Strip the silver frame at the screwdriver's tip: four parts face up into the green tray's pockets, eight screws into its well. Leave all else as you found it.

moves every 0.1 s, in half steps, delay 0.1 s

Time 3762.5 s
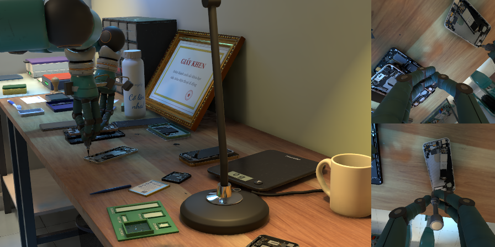C514 R436582552500600500562500422004t500489644i512510646m488511646e447511479 L438584589481595476467471410000t500505645i512497647m488495646e377529624

R500504498
hold
hold
hold
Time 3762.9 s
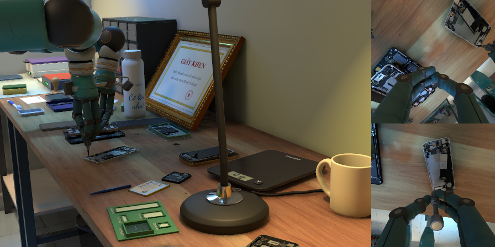C514 R436582552500600500562500422004t500489644i512510646m488511646e447511479 L438584589481595476467471410000t500505645i512497647m488495646e377529624

hold
R500500500
R500496500e500488498
R500494500e500490498
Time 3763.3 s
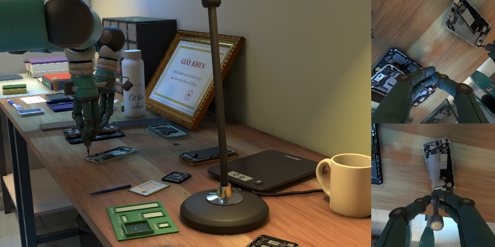C514 R436582552500600500562500422004t500489644i512510646m488511646e447511479 L438584589481595476467471410000t500505645i512497647m488495646e377529624

R502496500
hold
R500502500
R500504500
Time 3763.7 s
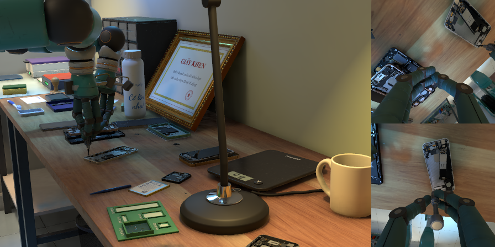C514 R436582552500600499562500422004t500489645i512510646m488511646e447510479 L438584589481595476467471410000t500505645i512497647m488495646e377529624

R500504500
R500504500
R500504500
hold
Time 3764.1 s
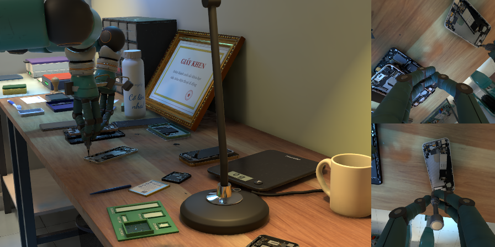C514 R436582552500600500562500422004t500489644i512510646m488511646e447510479 L438584589481595476467471410000t500505645i512497647m488495646e377529624

hold
R498504498500470500500
R498504498500438500500
R498504498500416500500
